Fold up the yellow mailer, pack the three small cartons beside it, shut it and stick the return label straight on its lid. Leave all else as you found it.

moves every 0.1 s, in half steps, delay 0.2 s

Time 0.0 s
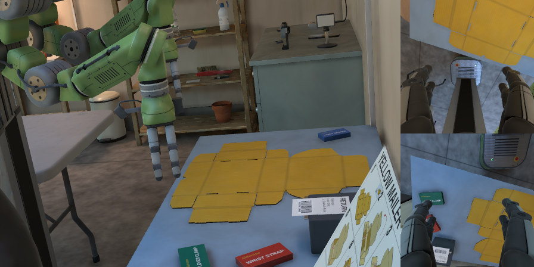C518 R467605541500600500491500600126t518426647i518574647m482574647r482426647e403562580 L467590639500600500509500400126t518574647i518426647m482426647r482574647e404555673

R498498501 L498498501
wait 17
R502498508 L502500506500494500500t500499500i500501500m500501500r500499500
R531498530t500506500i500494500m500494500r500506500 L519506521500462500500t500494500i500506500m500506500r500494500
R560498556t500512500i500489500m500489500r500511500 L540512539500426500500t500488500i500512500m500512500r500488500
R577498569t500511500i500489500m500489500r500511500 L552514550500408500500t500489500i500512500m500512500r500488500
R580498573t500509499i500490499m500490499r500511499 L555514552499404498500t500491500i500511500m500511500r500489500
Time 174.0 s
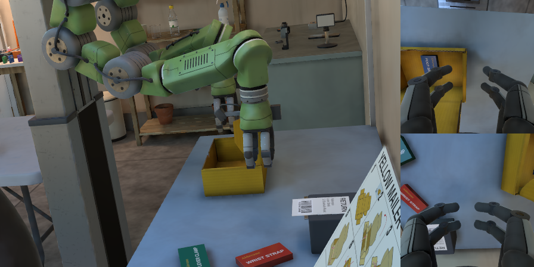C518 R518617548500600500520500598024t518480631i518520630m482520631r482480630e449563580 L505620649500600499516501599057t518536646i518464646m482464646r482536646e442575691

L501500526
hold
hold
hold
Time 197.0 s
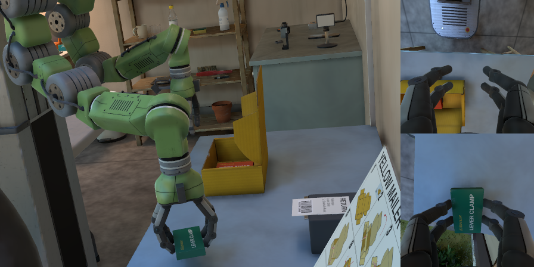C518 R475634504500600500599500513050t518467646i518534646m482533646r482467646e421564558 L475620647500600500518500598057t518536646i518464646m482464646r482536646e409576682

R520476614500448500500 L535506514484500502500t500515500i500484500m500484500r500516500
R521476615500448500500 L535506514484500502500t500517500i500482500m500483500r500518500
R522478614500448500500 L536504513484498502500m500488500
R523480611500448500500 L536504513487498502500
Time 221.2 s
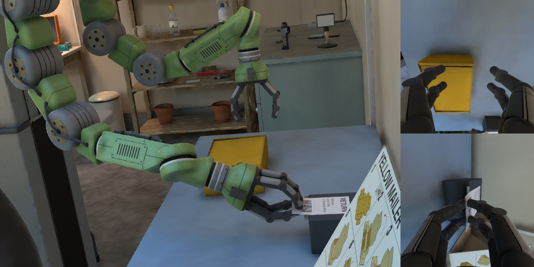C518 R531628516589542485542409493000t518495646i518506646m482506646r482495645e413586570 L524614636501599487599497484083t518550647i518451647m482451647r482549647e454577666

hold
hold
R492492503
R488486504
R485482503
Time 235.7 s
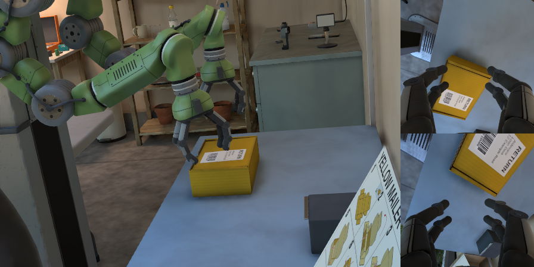C518 R488613571518598498592484536066t518459647i518541647m482541646r482460647e404574579 L502610647500600499597500525074t518545646i518455646m482455647r482545647e434573672

hold
hold
hold
L498500501
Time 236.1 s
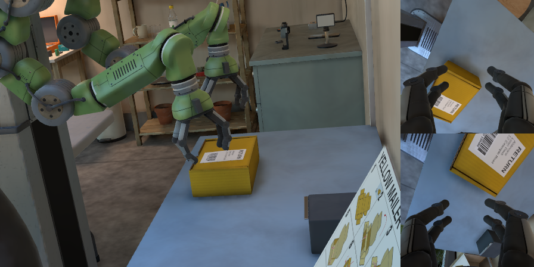C518 R488613571518598498592485536066t518459647i518541647m482541646r482460647e404574579 L504609652500600499594500534074t518545646i518455646m482455647r482545647e434572672

hold
hold
hold
hold
L499498498
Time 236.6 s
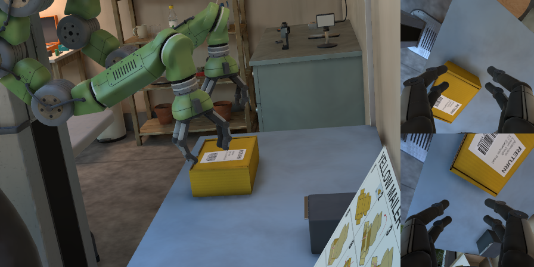C518 R488613571518598498592485536066t518459647i518541647m482541646r482460647e404574579 L504610652500600500594500533074t518545646i518455646m482455647r482545647e434572672

hold
L499500498
hold
hold
hold
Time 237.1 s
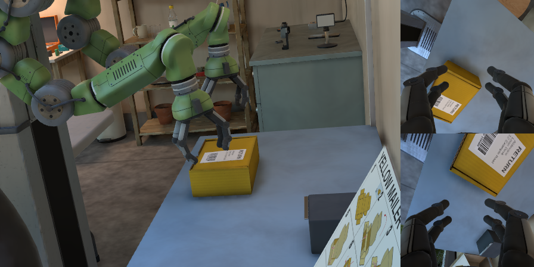C518 R488613571518598498592485536066t518459647i518541647m482541646r482460647e404574579 L504610651500600500594500533074t518545646i518455646m482455647r482545647e434572672

L498498501
hold
hold
hold
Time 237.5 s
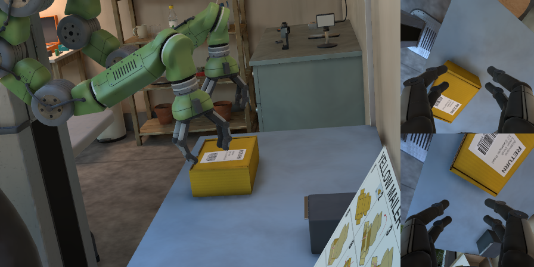C518 R488613571518598498592485536066t518459647i518541647m482541646r482460647e404574579 L504609651500600500594500533074t518545646i518455646m482455647r482545647e434572672

hold
hold
hold
hold
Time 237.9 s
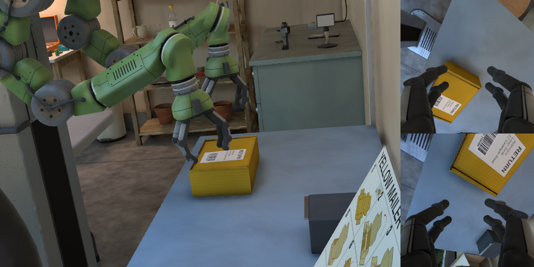C518 R488613571518598498592485536066t518459647i518541647m482541646r482460647e404574579 L504609652500600500594500533074t518545646i518455646m482455647r482545647e434572672

done
